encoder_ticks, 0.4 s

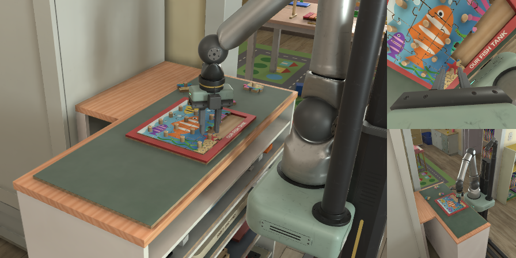R joints -80 -13 -58 141 -14 46 79, 305 80 53, 0 0 -100, -73 -69 0, 30. Torso joints 373. Base. Camera -223 1082 643, 44 -77 -46, -86 -51 3
1142,1905,1393,3658,1883,2574,2952,30,373,0,0,2048

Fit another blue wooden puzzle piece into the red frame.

1108,1908,1241,3580,1872,2619,2772,30,372,0,0,2048
